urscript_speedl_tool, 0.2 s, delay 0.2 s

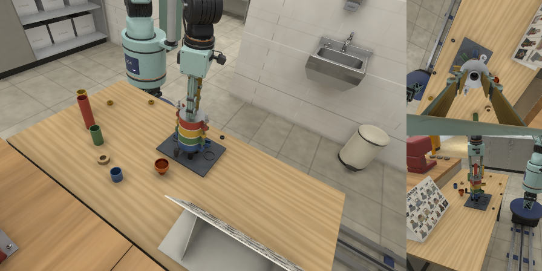R 21 518 666, 1 100 0, -23 0 -97, 45. Base. Camera 774, 8 70 71, 99 -11 0

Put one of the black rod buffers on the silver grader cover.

speedl(in_tool([0.024, -0.024, -0.101, 0.00, 0.00, 0.00]), a=5)
rq_move(190)
set_base([0.000, 0.000, 0.00])
